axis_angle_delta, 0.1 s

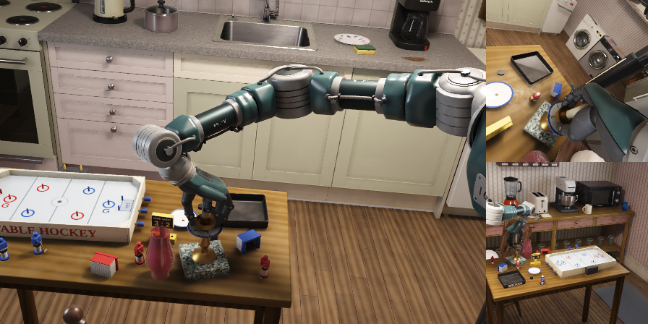R 480 -349 123, 1 0 -100, -100 -2 -1, 34, tips 17 21 124, 24 69 125, 6 72 125, -10 43 56, -22 42 51. Camera 743 473 770, -33 -80 -50, -94 34 7

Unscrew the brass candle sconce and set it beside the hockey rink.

position: 0.1 0.1 -0.4; rotation: -0.01 0.02 1.00 24.5; gripper: 1.9; thumb: 0.2 3.9 -1.5; index: -0.3 -1.9 -0.6; middle: -0.1 -2.0 -0.8; ring: -0.1 0.0 0.0; little: 0.1 -0.1 0.0
